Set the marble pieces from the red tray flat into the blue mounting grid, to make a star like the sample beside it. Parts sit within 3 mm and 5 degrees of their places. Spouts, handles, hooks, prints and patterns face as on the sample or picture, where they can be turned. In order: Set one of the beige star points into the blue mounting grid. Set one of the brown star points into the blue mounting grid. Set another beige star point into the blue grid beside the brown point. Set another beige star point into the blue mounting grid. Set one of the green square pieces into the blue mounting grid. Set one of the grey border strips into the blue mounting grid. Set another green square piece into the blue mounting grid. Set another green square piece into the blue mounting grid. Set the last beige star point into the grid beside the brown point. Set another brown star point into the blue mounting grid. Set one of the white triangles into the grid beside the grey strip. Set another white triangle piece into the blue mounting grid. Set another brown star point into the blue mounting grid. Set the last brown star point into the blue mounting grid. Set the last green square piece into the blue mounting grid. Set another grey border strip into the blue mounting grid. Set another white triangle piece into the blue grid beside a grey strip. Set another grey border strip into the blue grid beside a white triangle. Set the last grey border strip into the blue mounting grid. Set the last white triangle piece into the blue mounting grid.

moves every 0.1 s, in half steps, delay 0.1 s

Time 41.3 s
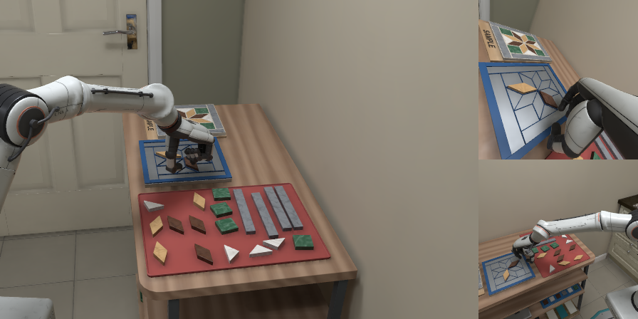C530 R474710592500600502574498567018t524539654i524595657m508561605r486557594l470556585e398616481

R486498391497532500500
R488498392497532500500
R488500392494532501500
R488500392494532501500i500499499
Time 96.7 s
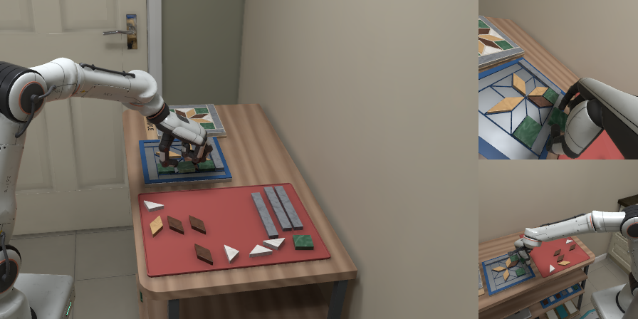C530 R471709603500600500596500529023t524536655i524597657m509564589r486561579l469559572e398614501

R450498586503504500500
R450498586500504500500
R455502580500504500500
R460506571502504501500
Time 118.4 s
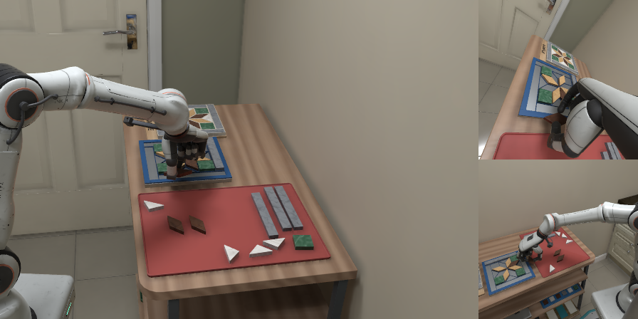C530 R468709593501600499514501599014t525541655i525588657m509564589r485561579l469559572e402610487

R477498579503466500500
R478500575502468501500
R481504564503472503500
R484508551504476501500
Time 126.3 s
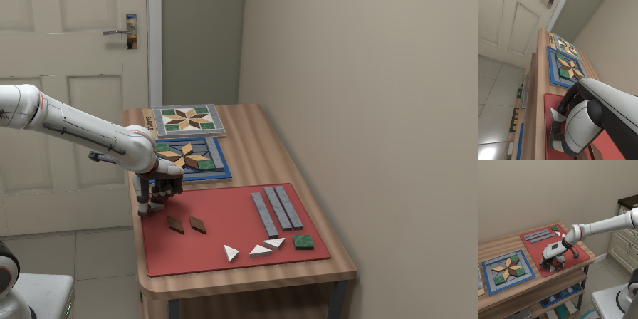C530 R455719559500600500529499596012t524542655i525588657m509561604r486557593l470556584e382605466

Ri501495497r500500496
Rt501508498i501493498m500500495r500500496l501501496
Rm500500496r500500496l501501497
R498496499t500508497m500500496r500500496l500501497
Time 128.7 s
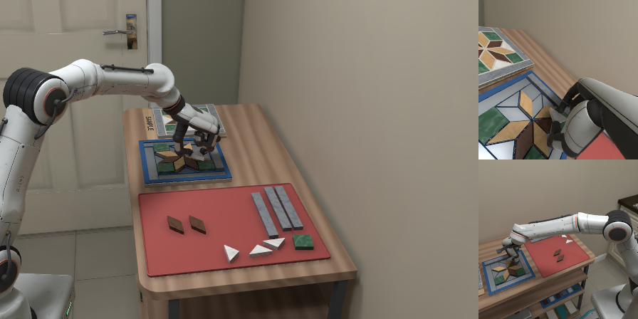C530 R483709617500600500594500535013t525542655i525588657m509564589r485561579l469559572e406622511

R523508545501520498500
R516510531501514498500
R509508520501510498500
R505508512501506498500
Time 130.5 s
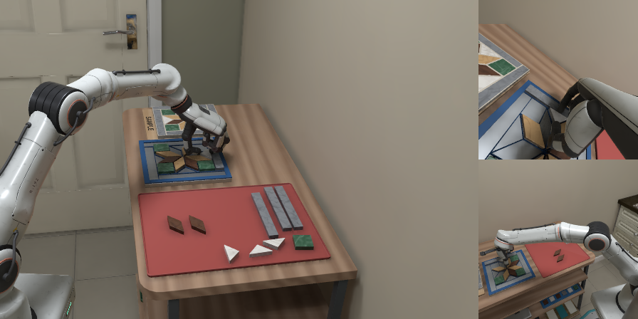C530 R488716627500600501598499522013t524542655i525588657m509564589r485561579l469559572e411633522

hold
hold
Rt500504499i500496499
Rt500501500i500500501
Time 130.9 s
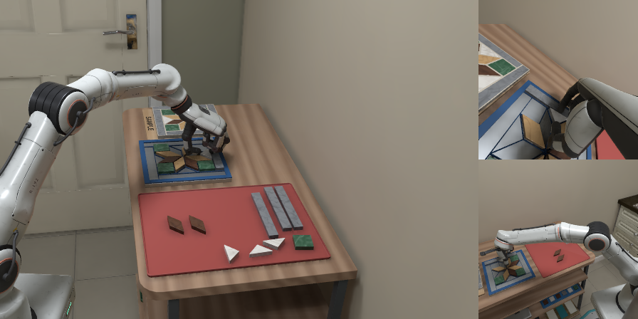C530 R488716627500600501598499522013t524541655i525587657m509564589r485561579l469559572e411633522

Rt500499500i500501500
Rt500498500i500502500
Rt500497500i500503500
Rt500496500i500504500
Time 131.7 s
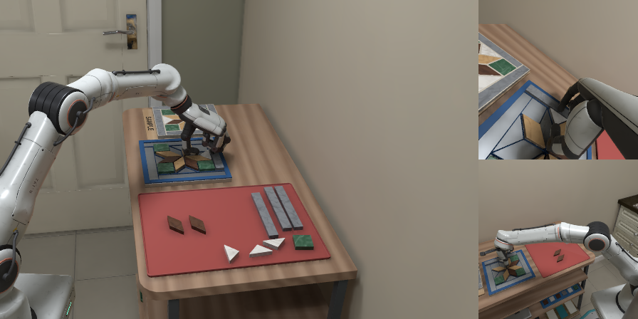C530 R488716627500600501598499522021t524536655i525592656m509564589r485561579l469559572e411633522

R500496497t500500501
R500490497t500502500r501500500l499500500
R499484494t500503500
R499478492t500503500m500499505r501499502l500499502
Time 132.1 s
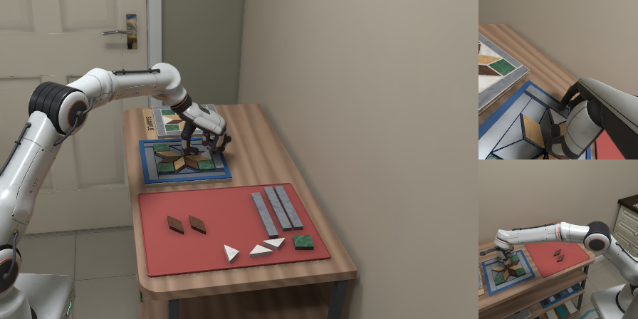C530 R488714626500600501598500522022t524536655i525595657m509564589r486561579l467559572e410632522

R502476481i500499500m500498510r500499506l501497507
R505478465t500502500m500497511r500495507l502498505
R509484445m500499510r499497509l502498507
R513488428r499500505l502499506
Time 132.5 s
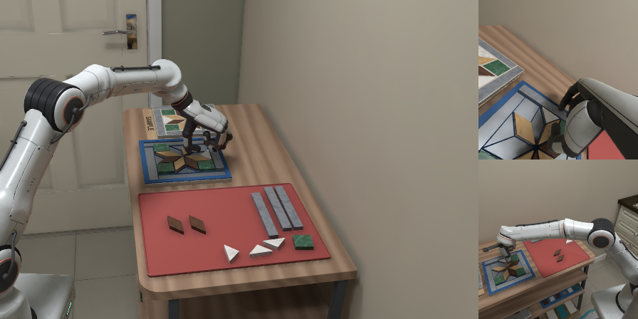C530 R489710619500600501598499522018t524539655i525594657m509561601r486557587l469556578e409627516

R515492412m499501504r500501505l501499506
R517496400r500500503l500500503
R519498392
R519498392497498500500m500500501r500499502l500500501
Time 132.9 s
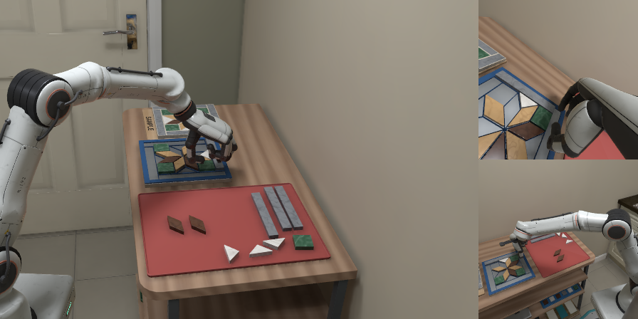C530 R493710598500600502598499522018t524539655i525594657m508562605r486557592l469556584e406617502

R518496393i499500500
R519498394
R519498392
R518498393
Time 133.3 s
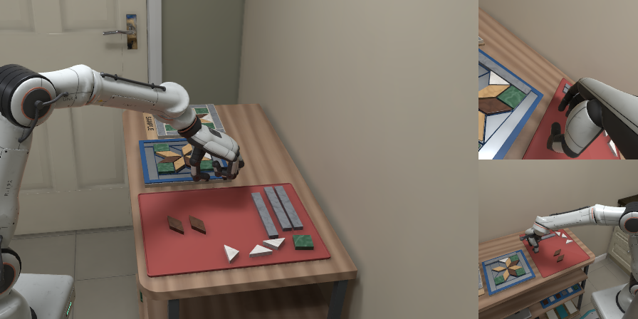C530 R498710575501600501597499523018t524539655i524594657m509562605r486557594l469555585e402611488

R519498394
R519498394
R519498394
R519498392500500500500
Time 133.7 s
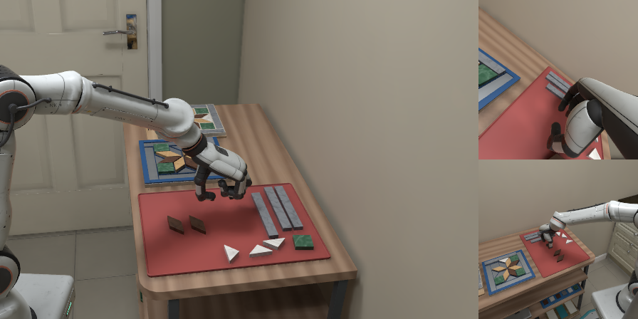C530 R502710551501600501597499523018t524539655i524594657m509562605r486557594l469555585e397607477

R518498393
R518498393
R518502399
R517508410497500500500
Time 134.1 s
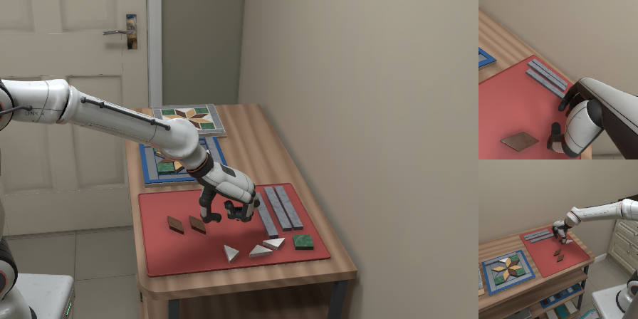C530 R507710528501600501597499523018t524539655i524594657m509562605r486557594l469555585e391606470

R511514429
R509516448498500499500
R505516463
R505514475
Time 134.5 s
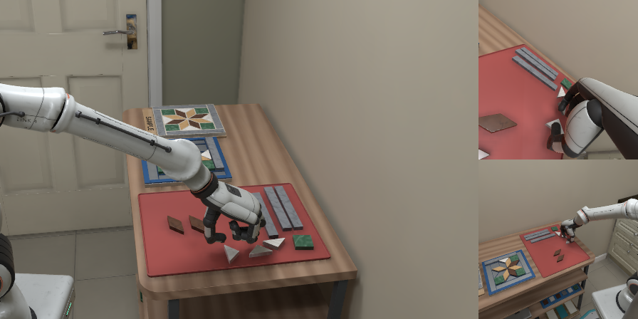C530 R509714516501600501597499524018t524539655i524594657m509562605r486557594l469555585e391606469

R501512486
R499508492
hold
hold
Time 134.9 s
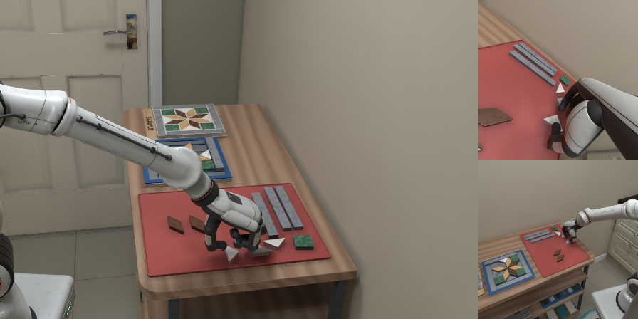C530 R510716514501600500597499524018t524539655i524594657m509562605r486557594l469555585e391606469

hold
R500504500
R500512500
R498516499
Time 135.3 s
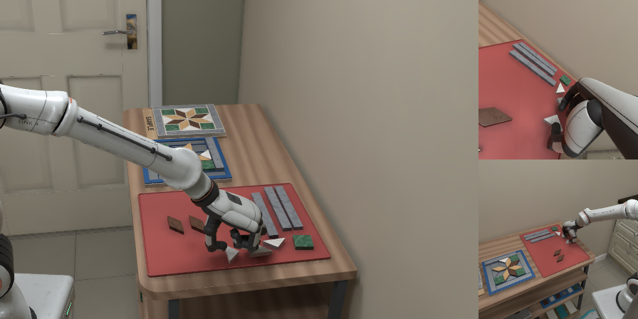C530 R510717514501600500597499524018t524539655i524594657m509562605r486557594l469555585e392606469

R498514499
R498508499
R498504499
hold
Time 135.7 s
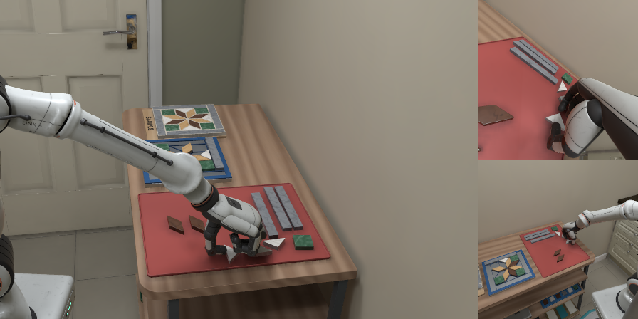C530 R510719514501600500597499524018t524539655i524594657m509562605r486557594l469555585e393606469

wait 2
Rt500505500i501495500
hold
Ri501495500
Ri500494500
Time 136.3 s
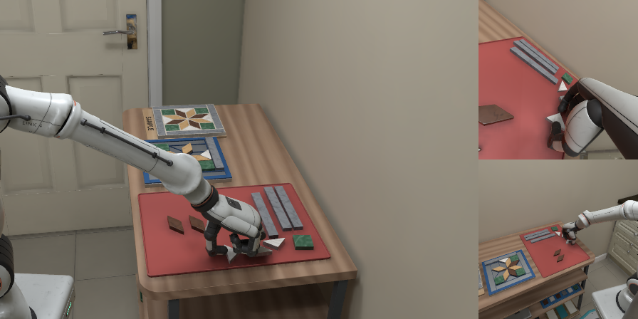C530 R510720514501600500597499524013t524543655i525591657m509562605r486557594l469555585e393606469

Rt500498499i500498499
Rt500501498i500496498m500500498r500501498l501500498
Rt501504497i501495497m500499495r500500496l501501496
Rt501505498i501495497r500500496
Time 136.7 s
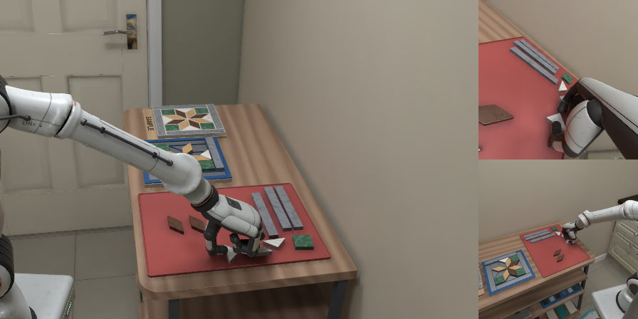C530 R510720514501600500597499524012t524542654i525588656m509562603r486557592l470556583e393606469

Rt501507498i501493497m500500495r500500496l501501496
Rt501505499i501495499m500500495r500500496l501501496
R498494499t500503499i500497499r500500496
R498490499m500500496r500501496l500501497
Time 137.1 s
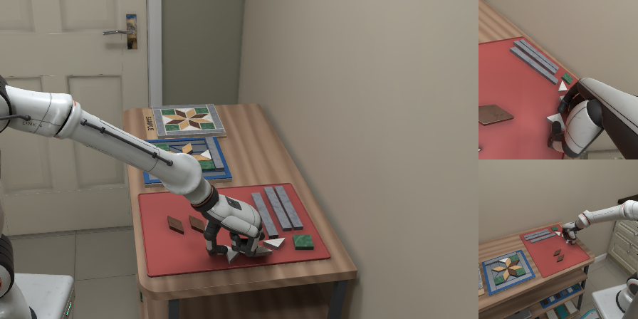C530 R510719514501600500597499524012t524542655i525588657m509561597r486557587l470557578e393606469

R499480502m500501497l500501497
R496468505r499502498
R491462514
R486464527
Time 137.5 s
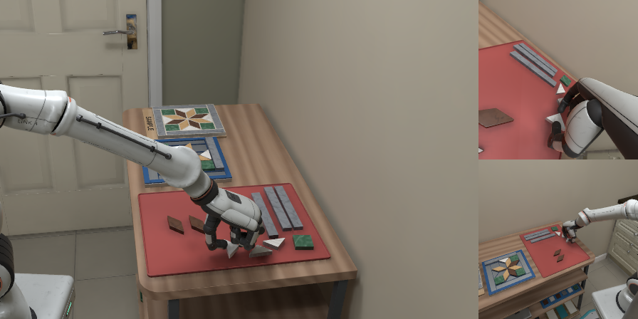C530 R509714516501600500597499523012t524542655i525588656m509562594r486559584l470558575e390606468

R476472542
R467482559t501504499i501496499m500501499r500501499
R462490572t501505499m500501498r500501498l500500499
R456494583t501506498i501495498m500501497r500501497l500501498
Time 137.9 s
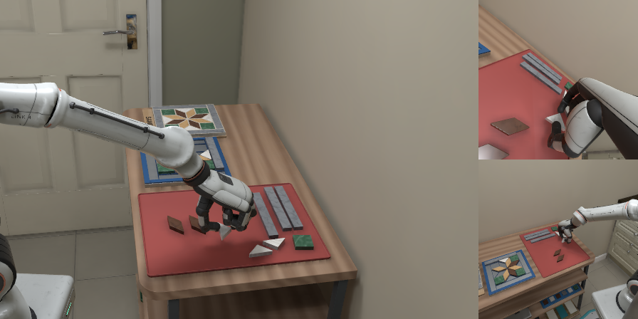C530 R502709529501600500597499523013t524542655i525588657m509563593r486559583l469558575e388605469

R452498587m500501497r500501497
R452500587t501507497i501494497r500502498l500501498
R453500588502500501500i501493497m500500498
R453500586r499501499
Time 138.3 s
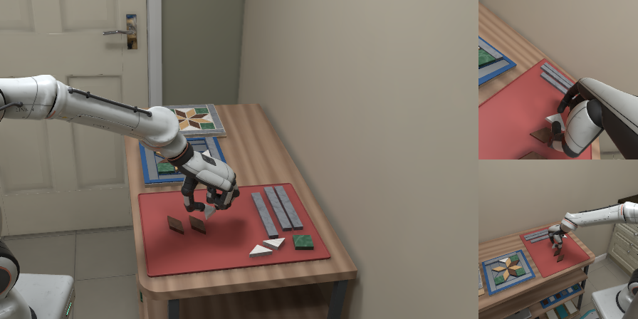C530 R492709548501600500597499523013t524542655i525588657m509564590r486561580l469559573e389606472

R452498587502500501500
R453498586
R453498588502500501500
R453500586
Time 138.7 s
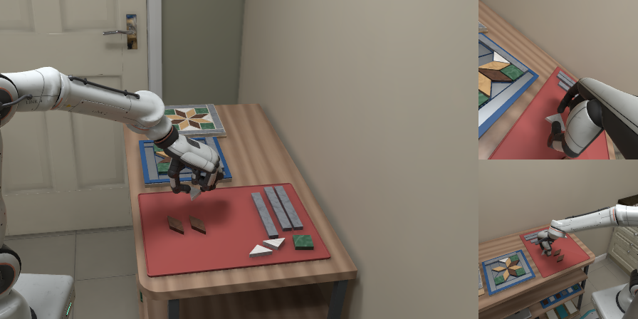C530 R481709568501600500597499522013t524542655i525588657m509564589r485561580l469559572e392607479

R452500587
R453498588502500501500
R455498587
R453498586502500501500
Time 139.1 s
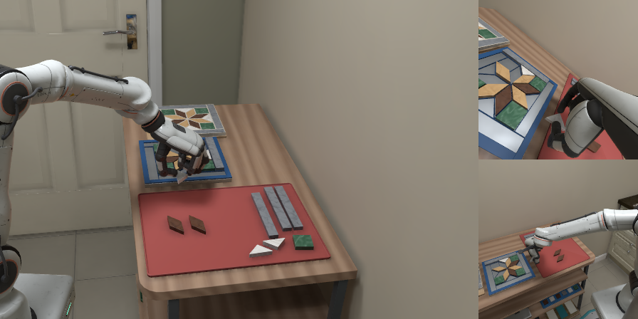C530 R471709588501600500598499522013t524542655i525588657m509564589r485561580l469559572e394609490

R453500586502500501500
R453500588
R456502583502500501500
R462502572
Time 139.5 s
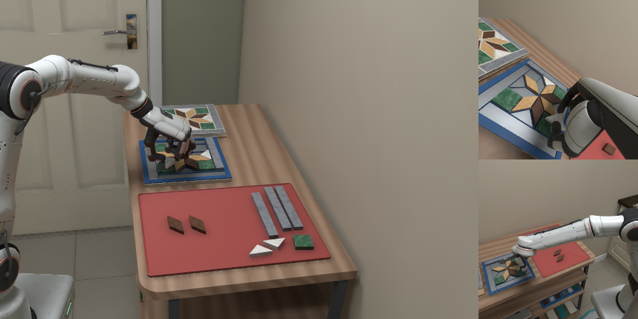C530 R460709608501600500598500521013t524542655i525588657m509564589r485561580l469559572e395615503

R470506556
R476508542
R483510530
R490508518
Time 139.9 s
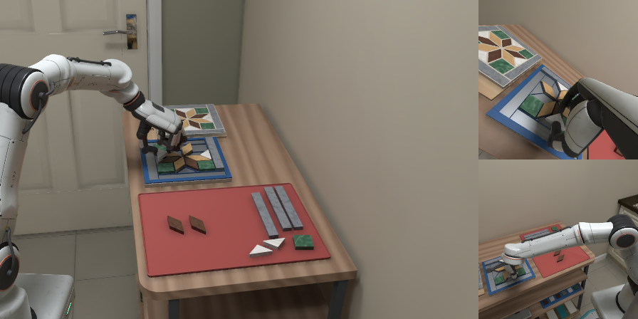C530 R455712618500600500598500521013t524542655i525588657m509564589r485561580l469559572e395619510

R495506509
R497502503t500505498i501496498
Rt500503499i500497499m500500501
Rm500500502r500499501l501499502
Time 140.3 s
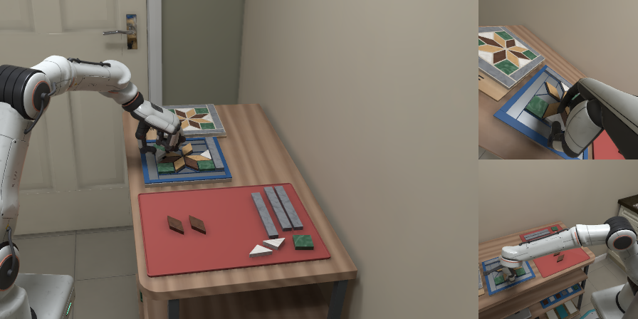C530 R454713620500600500598500521013t524542655i525588657m509564589r485561580l469559572e395619512

Rm500499503r500499502
Rm500499503r500499503l501499502
hold
hold
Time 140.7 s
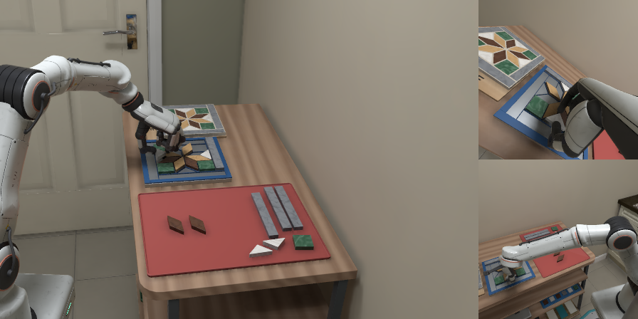C530 R454713620500600501598500521012t524542655i525588657m509563593r485560583l469558575e395619511

R500502497
R501504498
R501508498
R498508499
R498508499
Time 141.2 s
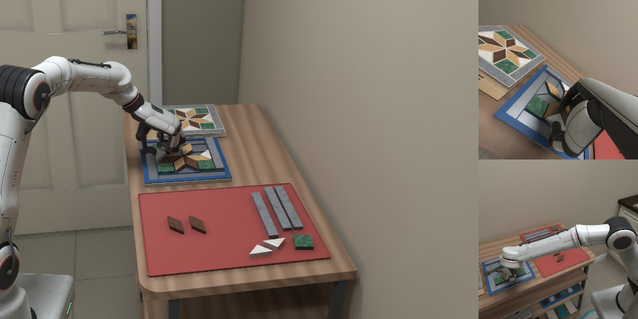C530 R454714620500600500598500521012t524542655i525588657m509563593r485560583l469558575e395620512

R498506499
R500504497
R500502497
hold
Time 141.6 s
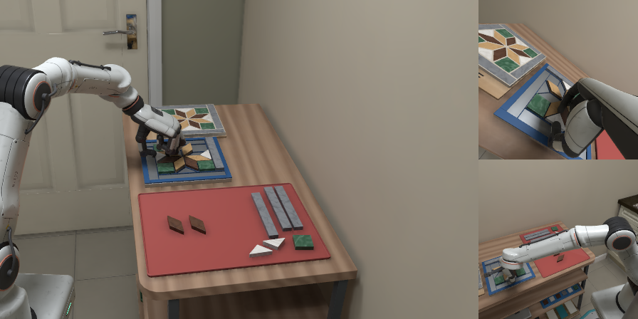C530 R454716620500600501598500521012t524542655i525588657m509563593r485560583l469558575e395620512

Rt500504498m500500501l501500501
Rt500505498m500501500r500500499l501500500
Ri501496499m500501498r500501498l501500499
Rt500503499i500498499m500500499r500500499l500500499
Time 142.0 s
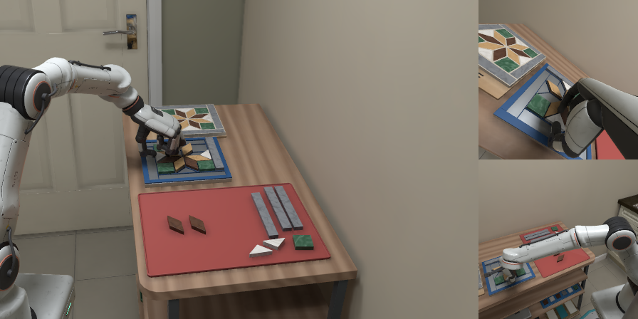C530 R454716620500600501598499521013t524542655i525588656m509563593r486560583l469558575e395620512

Rt501500500i500499500m500499500r500500501l500500501
Rt501499500i500501500l500500501
Rt500498500i499502500r500500501
Rt500497500i500503500
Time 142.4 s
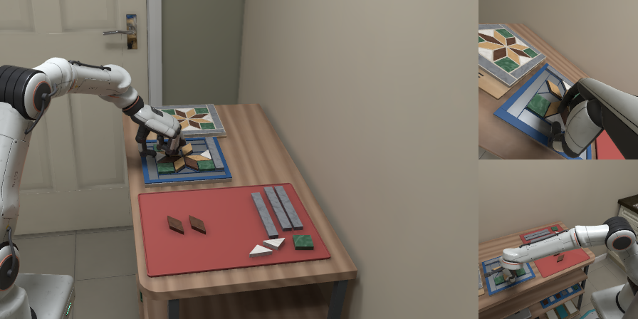C530 R454716620500600501598499521013t524541655i525588656m509562593r486560583l469558575e395620512

Rt499496500i499504501
Rt500498500i499505501
Ri499505501
Ri499505501
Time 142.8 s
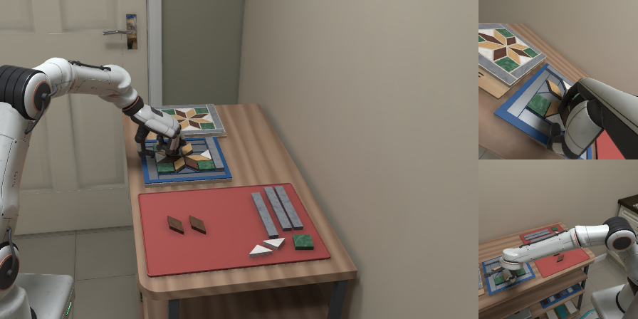C530 R454716620500600501598500522018t524538655i525591656m509562593r486560583l469558575e395620512

hold
R501496498
R501490498
R500482497
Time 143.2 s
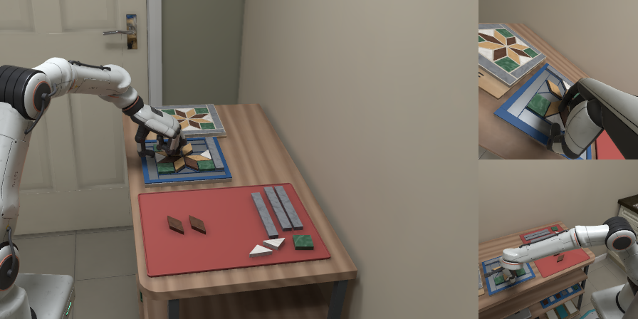C530 R454715620500600500598500521019t524538655i524594656m509562593r486560583l469558575e395620512

R501478493500498500500m500500505r500499503l501499503
R502476481500496500500t500501500i500499500m500500508l501498505
R505480468500492500500m500500509l500500504
R510484454500486500500m500500507r500500503l500500504
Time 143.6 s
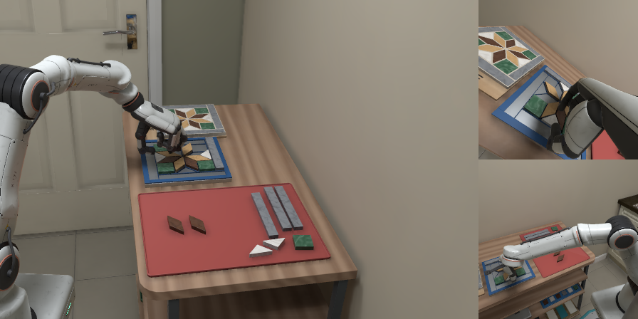C530 R455711617500600500597500524019t524538655i524595657m509562599r486559586l469557579e395617507

R514488436500482500500m500500505
R516494420500478500500r500500503
R519496410500474500500m500500502r500500503l501500502
R519498404502472501500r500500503
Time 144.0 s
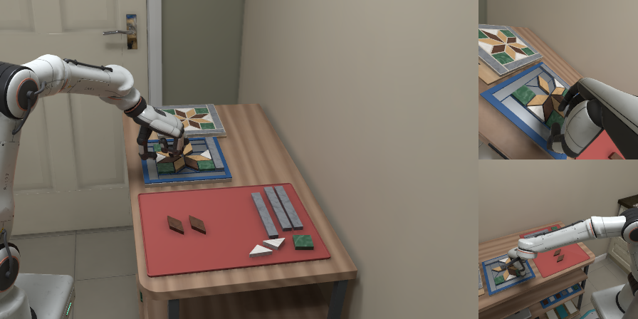C530 R458710603501600500592499539018t524539655i524594657m509562605r486559589l469557582e393610492

R520498403500472500500r500500503l501499502
R519498404500474500500r500499502
R519498404499474502500
R520498410499474502500r500499501l501499501
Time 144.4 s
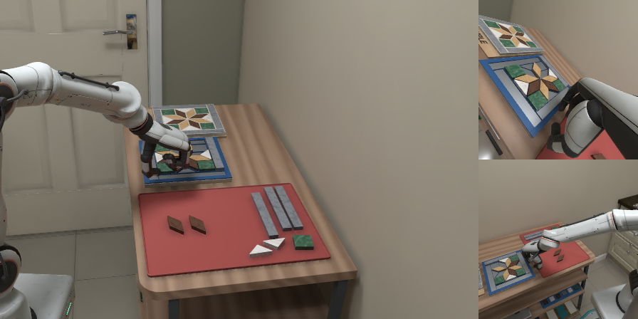C530 R462709582501600501582499558018t524539655i524594657m509562605r486558592l470556584e387606474

R518498419500476500500r500499501
R515498425500478500500
R514498429497480500500
R515500432497480500500
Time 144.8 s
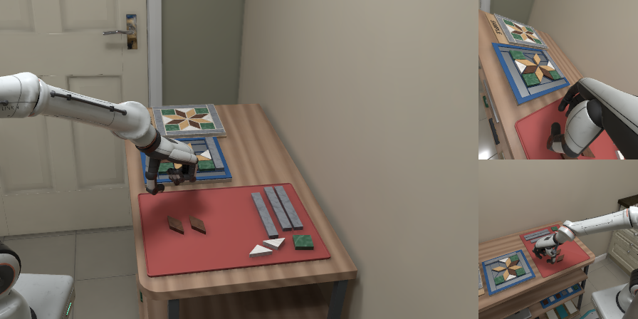C530 R467709564501600501570498571018t524539655i524594657m509562605r486557593l470555585e381605465

R515502432499480502500
R515506432499480502500
R513512433500482500500
R510516446500484500500
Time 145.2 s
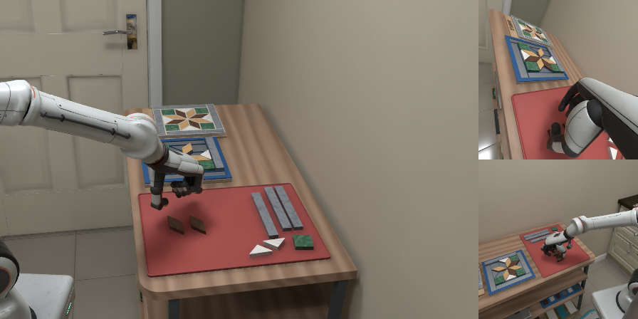C530 R470711549501600501558499581018t524539655i524594657m509562605r486557593l470555585e378605463

R508518462498488499500
R505518475497492500500
R504516483
R502510491
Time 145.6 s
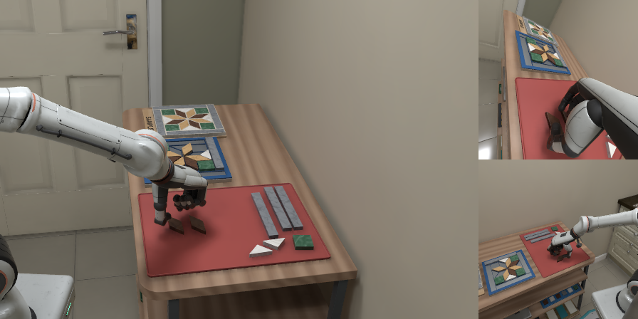C530 R472714542501600501552499585018t524539655i524594657m509562605r486557593l470555585e379605463

R499504494
hold
R498498499500498500500
hold
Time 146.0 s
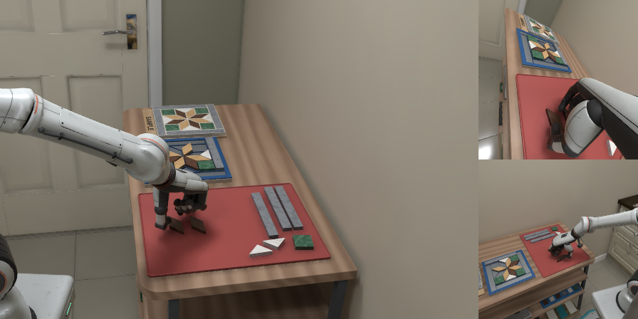C530 R472716541501600500552499586018t524539655i524594657m509562605r486557593l470555585e379605464

hold
R500506497
R500512497
R500516497
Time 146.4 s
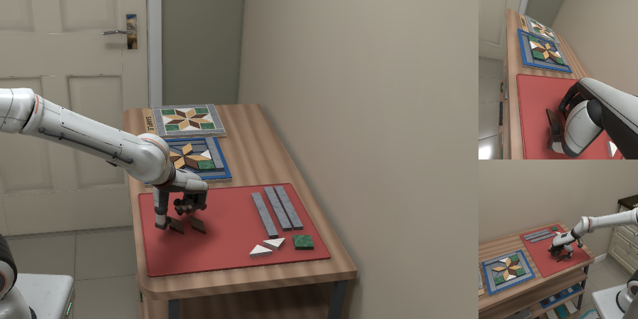C530 R472717541500600500551500586018t524539655i524594657m509562605r486557593l470555585e380605464

R501514498
R500510500
R498504499
hold
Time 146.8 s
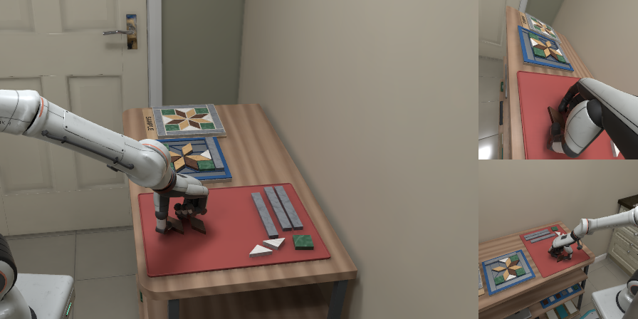C530 R472719541500600500551500586018t524539655i524594657m509562605r486557593l470555585e381605465

hold
Rt500505500i501495500
hold
Ri500495500
